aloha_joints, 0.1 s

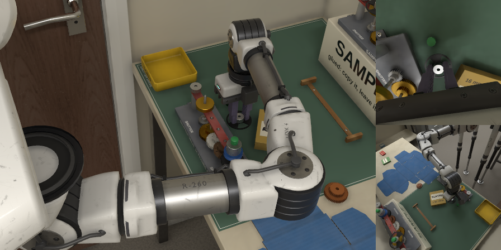R joints 21 90 -91 99 89 -90 -10, 695 250 15, 0 -1 -100, 100 -2 0, 21. Torso joints 585. Base. Camera 246 -487 908, 27 62 -74, 92 -39 1
[0.359, 1.566, -1.583, 1.732, 1.558, -1.570, -0.175, 0.19, 0.585, 0.000, 0.000, 0.000]

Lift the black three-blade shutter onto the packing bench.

[0.361, 1.564, -1.585, 1.735, 1.555, -1.566, -0.174, 0.30, 0.584, 0.000, 0.000, 0.000]
